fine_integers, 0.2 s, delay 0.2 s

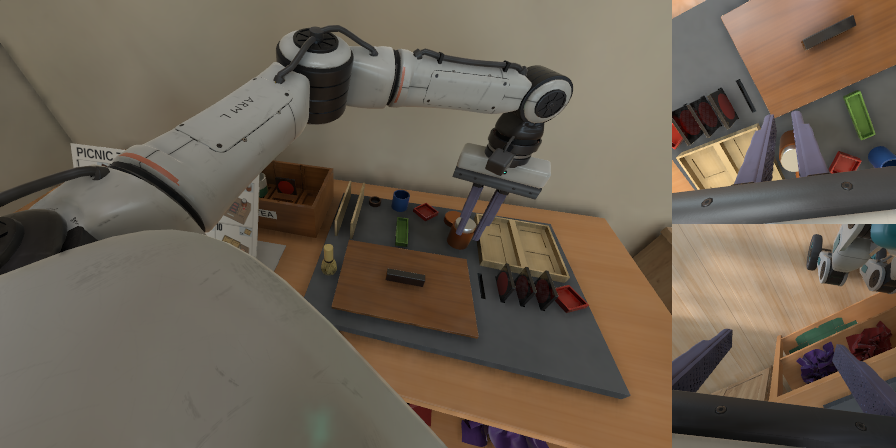R 250 -351 302, 0 0 -100, 0 100 0, 128. L 579 174 145, -1 0 -100, -34 94 0, 21. Base. Head 49 44. Camera 124 62 531, 47 54 -69, 75 -66 0
25009,-35075,30226,24,31413,-15,12800,57900,17406,14496,5330,-30851,-7,2087,0,0,0,8549,7664

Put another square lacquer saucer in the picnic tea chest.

24994,-35070,30234,25,31411,0,12800,60112,8836,13001,8756,-30138,-5,2087,0,6,-3,8546,7665
